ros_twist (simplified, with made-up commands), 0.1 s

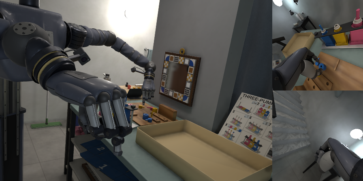R 688 -331 296, 43 1 -90, 90 -1 43, 0, tips 21 44 80, 18 47 124, 6 44 75, -10 40 66, -22 39 60. L 332 558 110, 0 0 -100, -44 90 0, 13, tips 15 -27 124, 15 -67 126, 6 -43 74, -10 -40 66, -22 -39 60. Base. Camera 839 -593 456, -43 88 -22, 88 46 12

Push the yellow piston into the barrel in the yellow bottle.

right_twist: {linear: {x: 0.000, y: 0.000, z: 0.000}, angular: {x: 0.00, y: 0.00, z: 0.00}}
right_gripper: {position: 0.000}
right_thumb: {thumb_x: 0.000, thumb_y: 0.000, thumb_z: 0.000}
right_index: {index_x: 0.000, index_y: 0.000, index_z: 0.000}
right_middle: {middle_x: 0.000, middle_y: 0.000, middle_z: 0.000}
right_ring: {ring_x: 0.000, ring_y: 0.000, ring_z: 0.000}
right_little: {little_x: 0.000, little_y: 0.000, little_z: 0.000}
left_twist: {linear: {x: 0.133, y: 0.094, z: -0.078}, angular: {x: 0.00, y: 0.05, z: 0.17}}
left_gripper: {position: 0.013}
left_thumb: {thumb_x: 0.000, thumb_y: 0.000, thumb_z: 0.000}
left_index: {index_x: 0.000, index_y: 0.000, index_z: 0.000}
left_middle: {middle_x: 0.000, middle_y: 0.000, middle_z: 0.000}
left_ring: {ring_x: 0.000, ring_y: 0.000, ring_z: 0.000}
left_little: {little_x: 0.000, little_y: 0.000, little_z: 0.000}
cmd_vel: {linear: {x: 0.000, y: 0.000}, angular: {z: 0.00}}
